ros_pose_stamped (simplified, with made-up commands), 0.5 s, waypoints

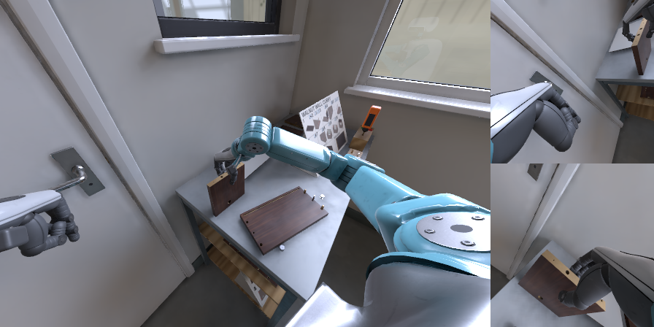R 526 -226 915, 0 0 -100, 98 20 0, 27, tips 16 24 124, 21 66 125, 4 67 125. L 469 126 1009, 0 0 -100, -97 26 0, 0, tips 21 -44 80, 18 -48 125, 6 -43 74. Base. Head -35 39. Camera 168 -49 1300, 63 -45 -63, -58 -82 0
right_pose: {position: {x: 0.5259, y: -0.2263, z: 0.9154}, orientation: {x: -0.632, y: -0.775, z: -0.001, w: 0.001}}
right_gripper: {position: 0.0273}
right_thumb: {thumb_x: 0.0157, thumb_y: 0.0243, thumb_z: 0.1240}
right_index: {index_x: 0.0209, index_y: 0.0658, index_z: 0.1254}
right_middle: {middle_x: 0.0040, middle_y: 0.0674, middle_z: 0.1249}
left_pose: {position: {x: 0.4694, y: 0.1263, z: 1.0093}, orientation: {x: 0.608, y: -0.794, z: -0.001, w: 0.001}}
left_gripper: {position: 0.0000}
left_thumb: {thumb_x: 0.0213, thumb_y: -0.0438, thumb_z: 0.0803}
left_index: {index_x: 0.0176, index_y: -0.0477, index_z: 0.1245}
left_middle: {middle_x: 0.0064, middle_y: -0.0433, middle_z: 0.0745}
base: {forward: 0.0000, left: 0.0000, turn_left: 0.000}
head: {pan: -0.613, tilt: 0.684}

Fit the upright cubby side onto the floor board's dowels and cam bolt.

right_gripper: {position: 0.0135}
right_thumb: {thumb_x: 0.0150, thumb_y: 0.0300, thumb_z: 0.1240}
right_index: {index_x: 0.0209, index_y: 0.0562, index_z: 0.1255}
right_middle: {middle_x: 0.0040, middle_y: 0.0597, middle_z: 0.1250}
left_thumb: {thumb_x: 0.0219, thumb_y: -0.0445, thumb_z: 0.0809}
left_index: {index_x: 0.0170, index_y: -0.0483, index_z: 0.1243}
left_middle: {middle_x: 0.0062, middle_y: -0.0432, middle_z: 0.0747}
base: {forward: -0.0001, left: -0.0001, turn_left: 0.000}
